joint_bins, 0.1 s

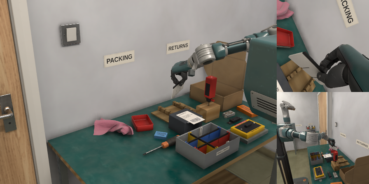R joints 86 40 -100 106 34 -60 49, 618 -79 221, 30 -27 -92, 86 50 13, 0, tips 14 40 124, 20 54 124, 6 54 125, -10 40 66, -21 39 59. Torso joints 761. Base. Camera -396 777 721, 78 -49 -38, -53 -85 0

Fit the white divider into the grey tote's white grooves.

131 131 126 137 130 133 122 0 128 129 128 128 128 128 128 128 128 128 128 128 128 128 128 130 128 128 128
